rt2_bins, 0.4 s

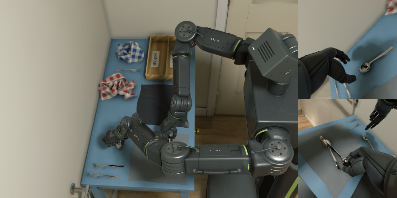R 410 -40 839, -29 7 -96, 94 21 -26, 2, tips 13 34 103, 19 51 105, 6 46 105, -9 36 47, -18 35 43. L 656 3 854, -1 1 -100, -99 11 1, 44, tips 12 -11 105, 20 -68 106, 5 -68 105, -8 -34 56, -18 -33 50. Base. Camera 350 739 2154, 11 -60 -79, -99 -8 -8

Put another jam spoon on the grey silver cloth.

0 126 136 114 128 128 128 255 128 128 128 128 128 128 128 128 128 128 128 128 128 128 128 130 116 122 128 128 128 115 128 128 128 128 128 128 128 128 128 128 128 128 128 128 128 128 128 128
